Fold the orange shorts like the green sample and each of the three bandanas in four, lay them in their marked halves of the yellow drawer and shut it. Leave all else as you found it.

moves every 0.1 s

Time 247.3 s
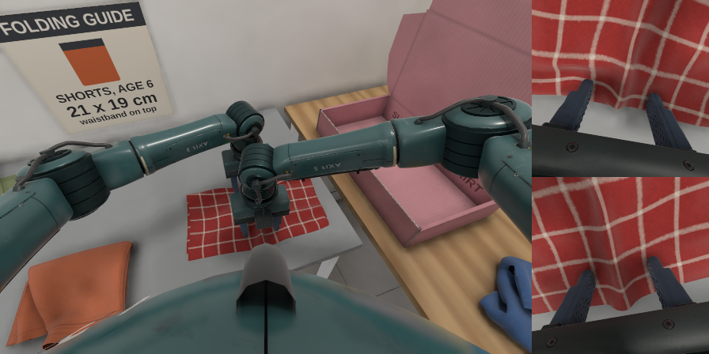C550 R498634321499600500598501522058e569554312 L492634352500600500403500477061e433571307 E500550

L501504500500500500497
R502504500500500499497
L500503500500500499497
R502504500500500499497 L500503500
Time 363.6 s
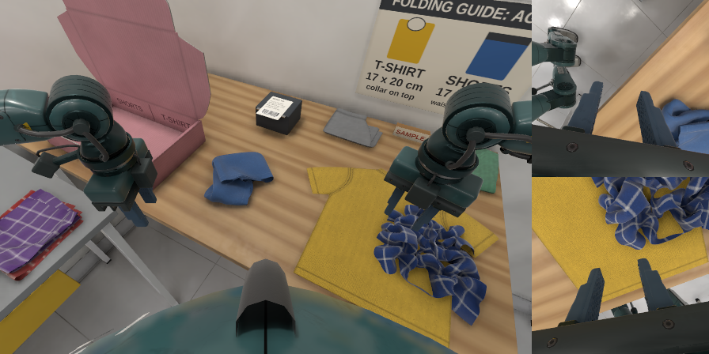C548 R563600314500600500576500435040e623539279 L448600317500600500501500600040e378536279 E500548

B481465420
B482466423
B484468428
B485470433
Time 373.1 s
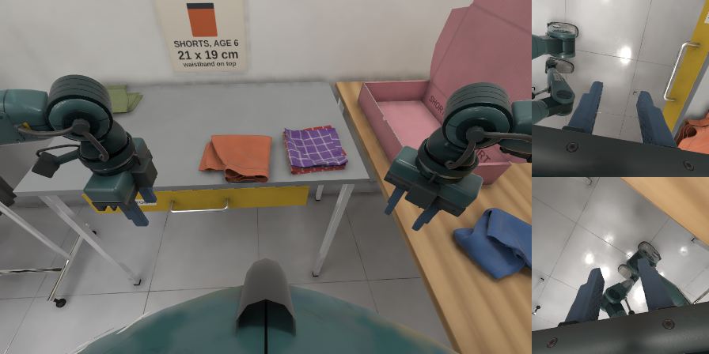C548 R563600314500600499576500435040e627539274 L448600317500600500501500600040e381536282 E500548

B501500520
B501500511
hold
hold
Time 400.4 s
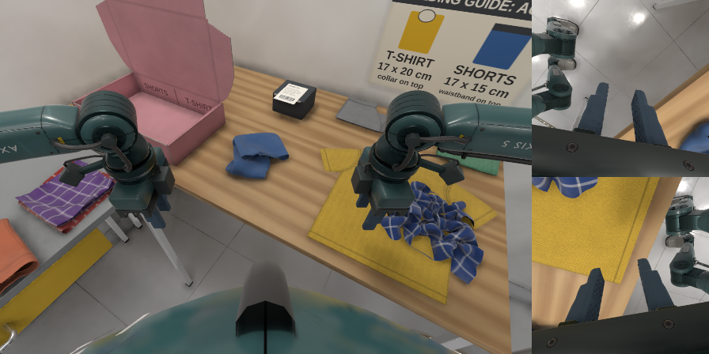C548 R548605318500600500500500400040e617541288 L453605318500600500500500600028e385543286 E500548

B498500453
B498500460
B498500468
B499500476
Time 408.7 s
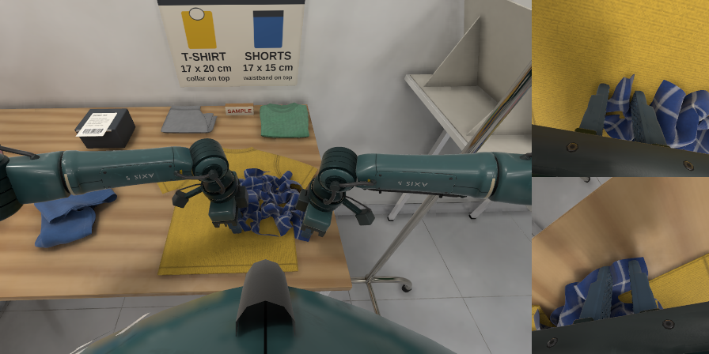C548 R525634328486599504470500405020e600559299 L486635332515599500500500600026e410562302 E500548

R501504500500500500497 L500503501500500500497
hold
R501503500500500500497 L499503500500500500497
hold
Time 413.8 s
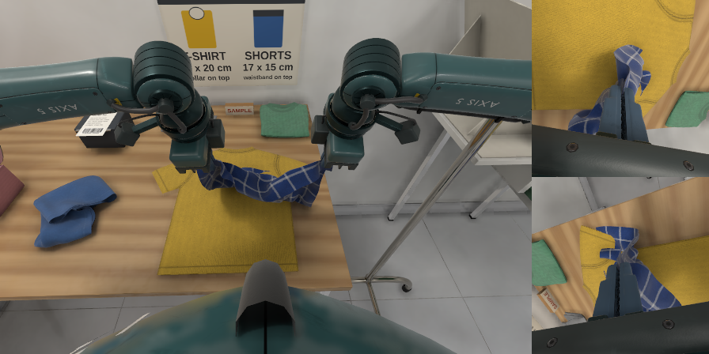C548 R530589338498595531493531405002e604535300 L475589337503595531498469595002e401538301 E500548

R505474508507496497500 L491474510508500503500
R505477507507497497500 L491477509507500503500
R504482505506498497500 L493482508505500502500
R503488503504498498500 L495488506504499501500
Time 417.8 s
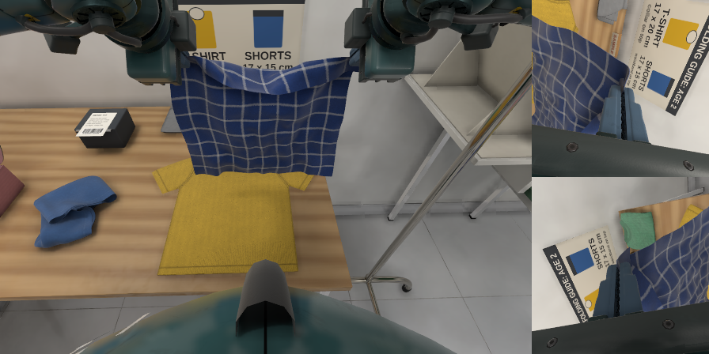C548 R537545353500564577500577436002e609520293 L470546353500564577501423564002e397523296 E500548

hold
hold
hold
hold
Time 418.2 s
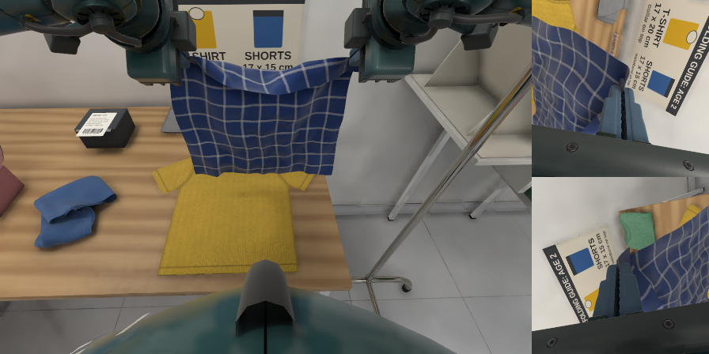C548 R537545353500564576500576436002e609520293 L470546353500564577501423564002e397523296 E500548

hold
hold
hold
hold
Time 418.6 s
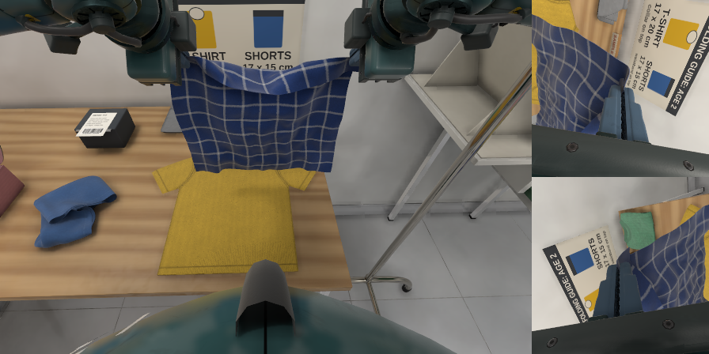C548 R537545353500564576500576436002e609520293 L470546353500564577501423564002e397523296 E500548

hold
hold
hold
hold
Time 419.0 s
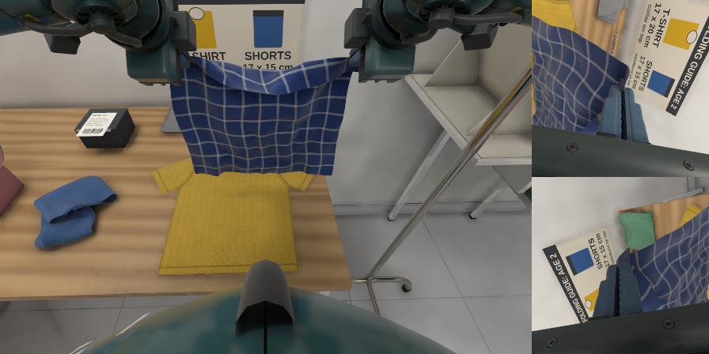C548 R537545353500564576500576436002e609520293 L470546353500564577501423564002e397523296 E500548

hold
B500500501
B497503507
B492508520
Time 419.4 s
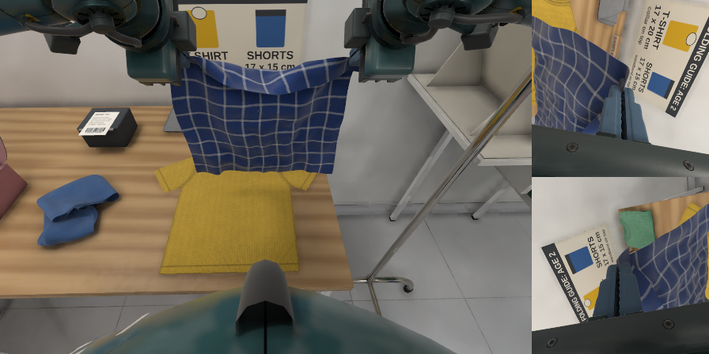C548 R536545353500565576500576435002e609520292 L470546353500564577501423564002e397523297 E500548

B485513535
B479518549
R499499499 B475522560
B472524568
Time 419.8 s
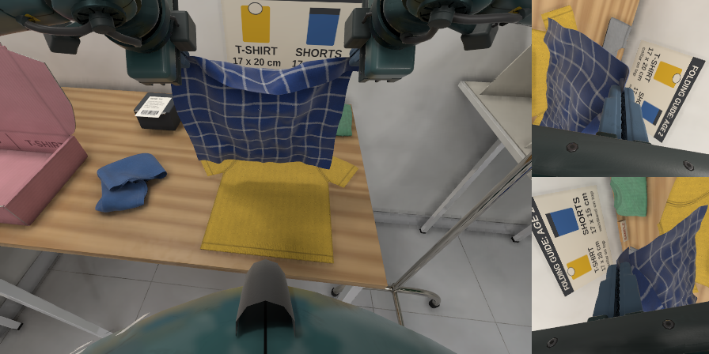C548 R537545353500564576500576436002e612520292 L470546353500564577501423564002e400523300 E500548

B470525573
B469526574
B470525571
B473523564
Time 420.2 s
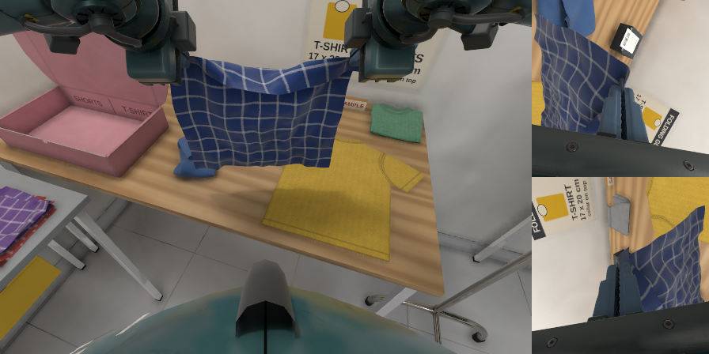C548 R537545353500564576500576436002e612520292 L470546353500564577501423564002e400523300 E500548

B477519554
B483515542
L501500501500499500500 B489510528
B496505513
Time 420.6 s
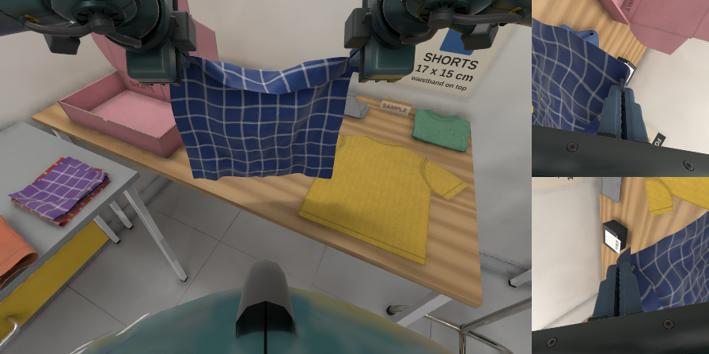C548 R537545353500564577500577436002e609520293 L470546353500564577500423564002e397523296 E500548

B499503507
B500505512
B498511524
L498500499 B497517535
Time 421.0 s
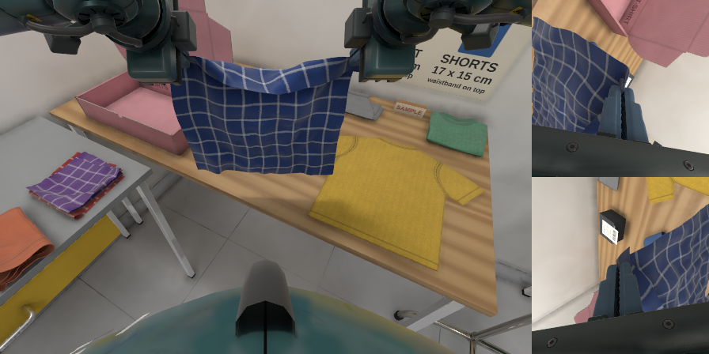C548 R537545353500564576500576436002e610520292 L470546353499564577500423564002e398523298 E500548

B496522545
B495525553
B494529561
B493532567
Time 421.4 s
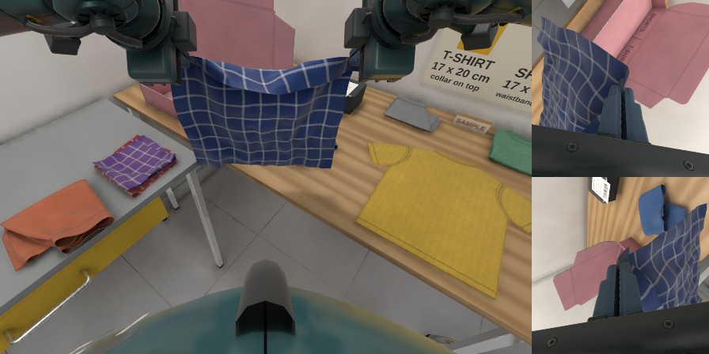C548 R537545353500564576500576436002e612520290 L470546353500564577500423564002e400523299 E500548

B493534573
B492536577
B492537579
B492537579
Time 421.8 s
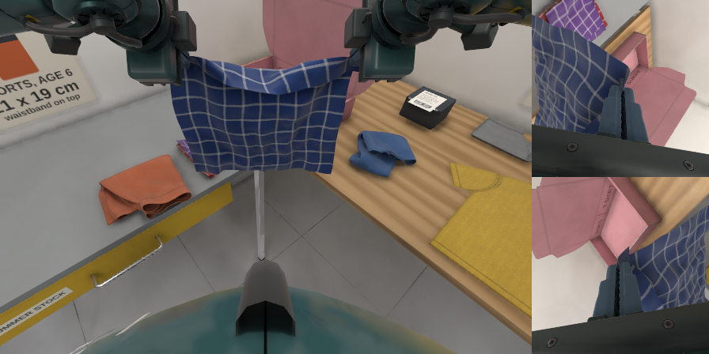C548 R537545353500564576500576436002e613520290 L470546353500564577500423564002e401523299 E500548

B492537579
B492536578
B493534575
B493532570
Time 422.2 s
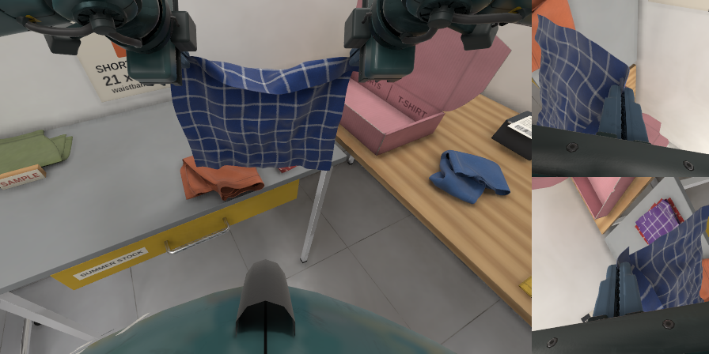C548 R537545353500564576500576436002e613520290 L470546353500564577500423564002e401523299 E500548

B494530563
B495526555
B496522547
B497518539
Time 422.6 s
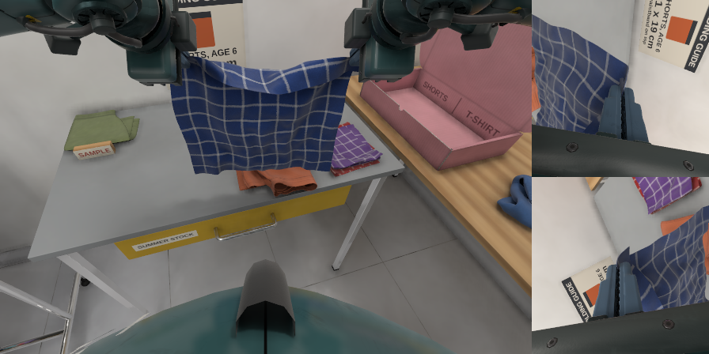C548 R537545353500564576500576436002e609520293 L470546353500564577500423564002e397523296 E500548

B498513528
B499508518
hold
B507504506
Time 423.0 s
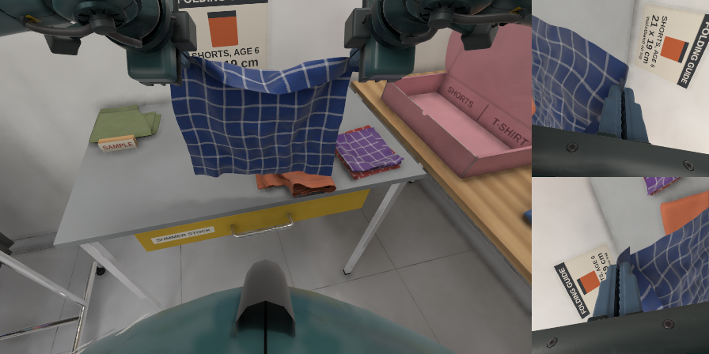C548 R537545353500564577500577436002e609520293 L470546353500564577500423564002e397523296 E500548

B519508511
B533514521
B544519528
B551523533
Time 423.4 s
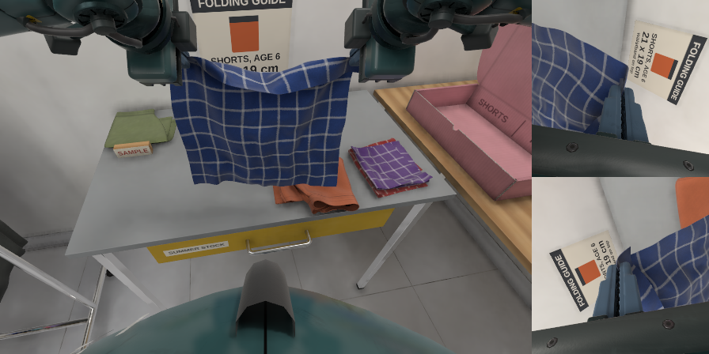C548 R537545353500564577500577436002e611520289 L470546353500564577500423564002e399523295 E500548

B555525535
B555525535
B552524533
B545520529
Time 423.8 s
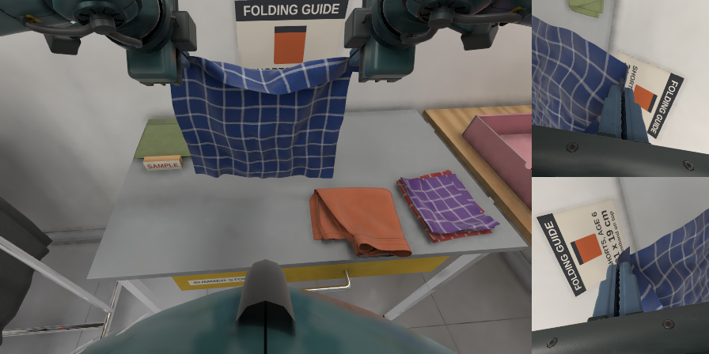C548 R537545353500565576500576435002e611520289 L470546353500564577500423564002e399523294 E500548

B535516523
B522510515
B509504506
hold
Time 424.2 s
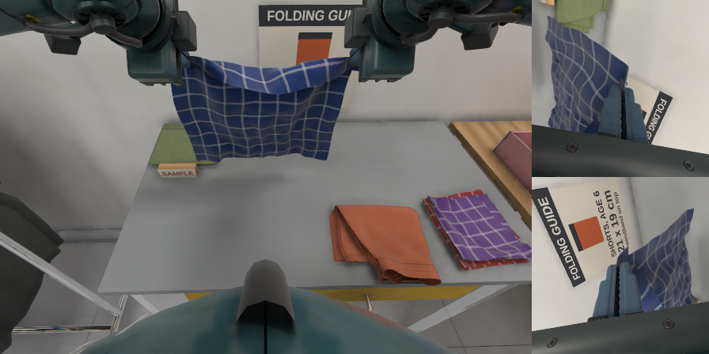C548 R537545353500565576500576435002e609520293 L470546353500564577500423564002e397523296 E500548

hold
hold
hold
hold
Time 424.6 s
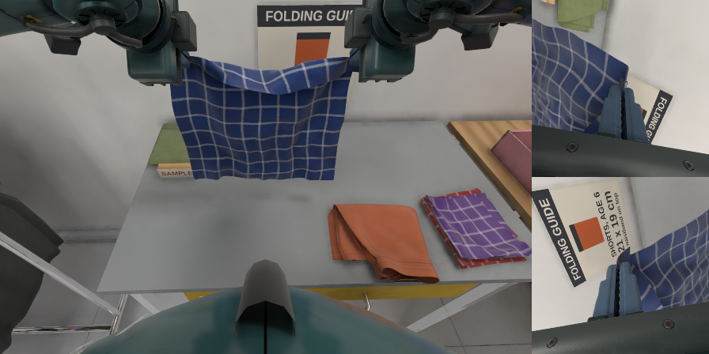C548 R537545353500564577500577436002e609520293 L470546353500564577500423564002e397523296 E500548

hold
hold
hold
hold
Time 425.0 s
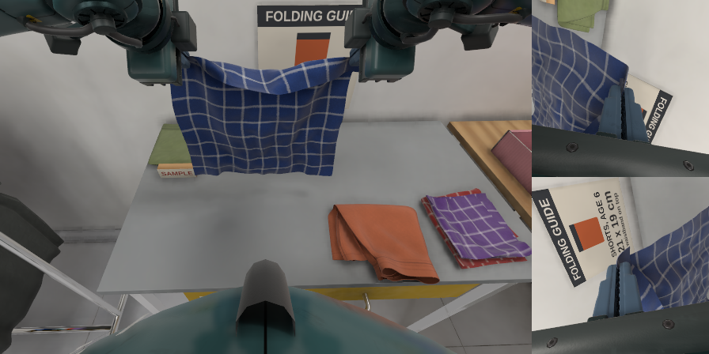C548 R537545353500564577500577436002e609520293 L470546353500564577500423564002e397523296 E500548

hold
hold
hold
hold
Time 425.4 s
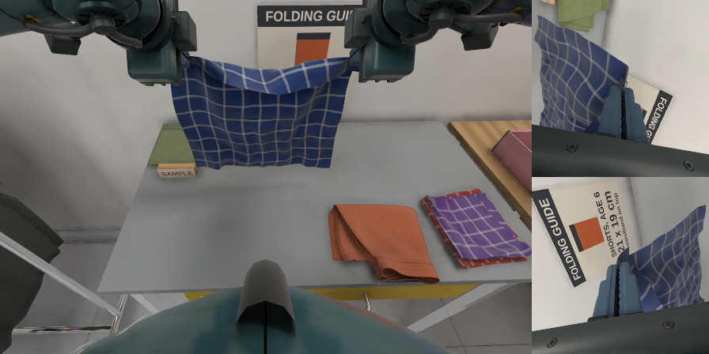C548 R537545353500564577500577436002e609520293 L470546353500564577500423564002e397523296 E500548

hold
hold
hold
hold
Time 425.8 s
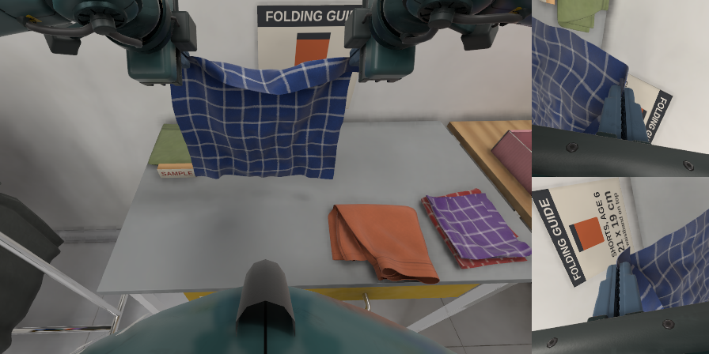C548 R537545353500564577500577436002e609520293 L470546353500564577500423564002e397523296 E500548

hold
hold
hold
hold
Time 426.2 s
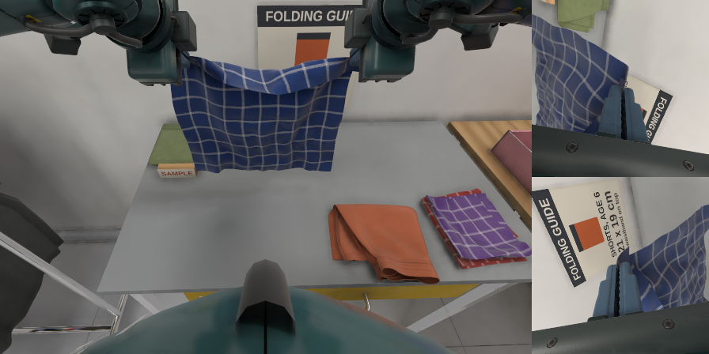C548 R537545353500564577500577436002e609520293 L470546353500564577500423564002e397523296 E500548

hold
hold
hold
hold
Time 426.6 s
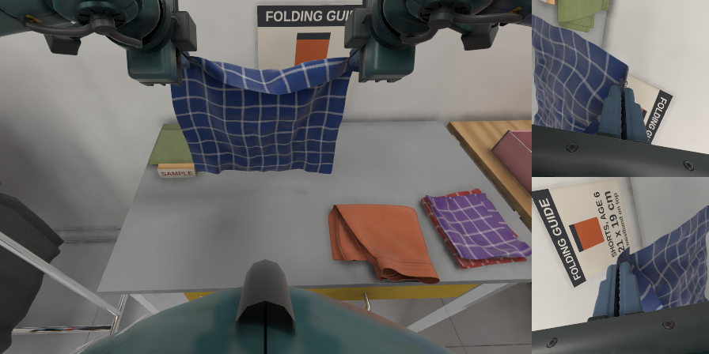C548 R537545353500564577500577436002e609520293 L470546353500564577500423564002e397523296 E500548

hold
hold
hold
hold
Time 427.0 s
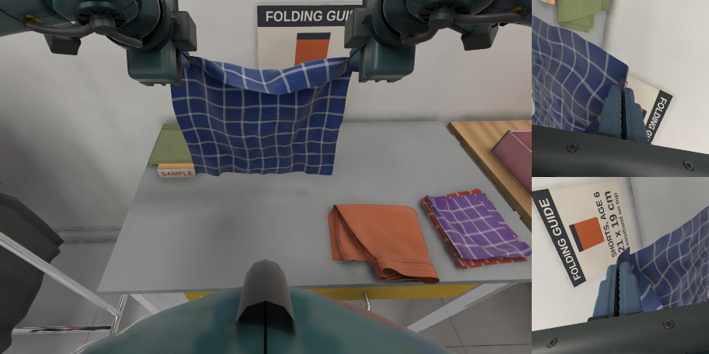C548 R537545353500564577500577436002e609520293 L470546353500564577500423564002e397523296 E500548

hold
hold
hold
hold
hold
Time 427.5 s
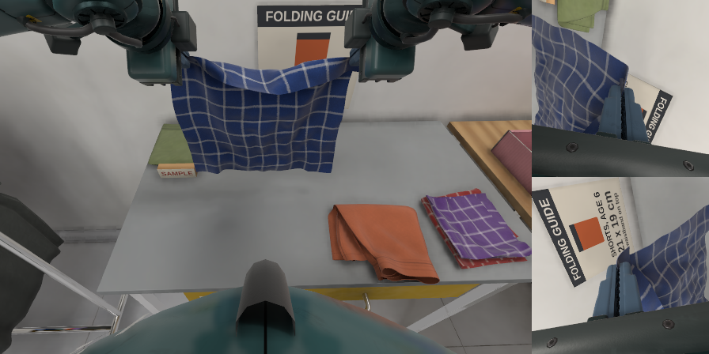C548 R537545353500564577500577436002e609520293 L470546353500564577500423564002e397523296 E500548

hold
hold
hold
hold
hold
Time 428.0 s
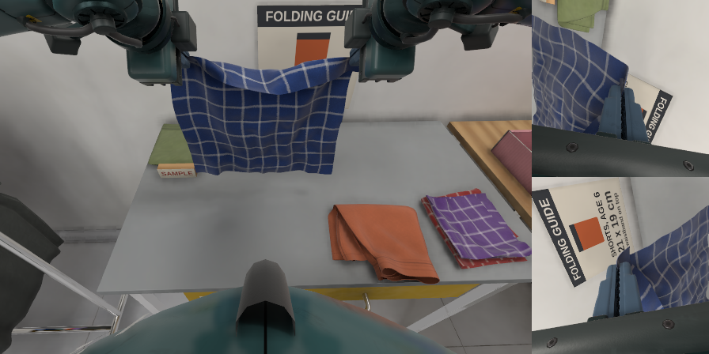C548 R537545353500564577500577436002e609520293 L470546353500564577500423564002e397523296 E500548

R500500507 L499500506
R499500515499500500500 L498500513499500500500
R499502523498499500500 L497502521498499500500
R499503528 L496503526
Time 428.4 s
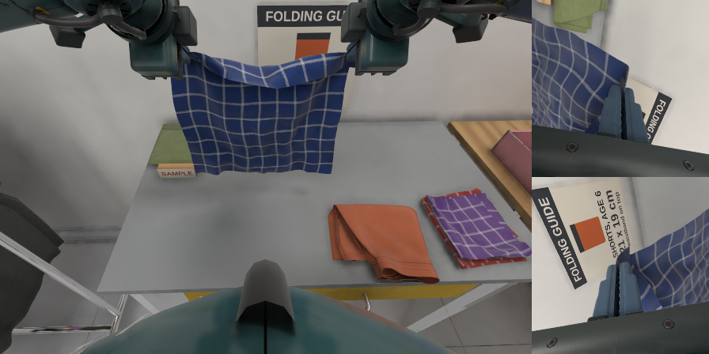C548 R536545359500566576500576434002e607521295 L469546358499565576500424565002e398524297 E500548

R499505531499499500500 L495504528498499500500
R498506530498498500500 L496506527498499500500
R499507527498498500500 L497507525498499499500
R500509523498499500500 L497509522498499499500
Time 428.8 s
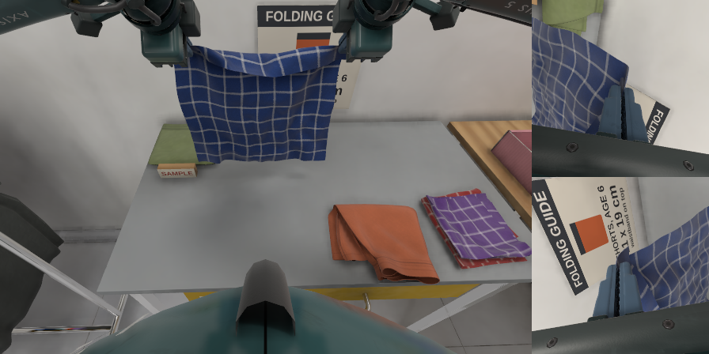C548 R536548371498568574502574432002e603523298 L468549369498568574498426568002e400525299 E500548

R500512519497499500500 L498511518497499500500
R499515516496499500500 L499515515496499500500
R499521512495500500500 L500520511495499500500
R499525506494500500500 L500525506494500500500
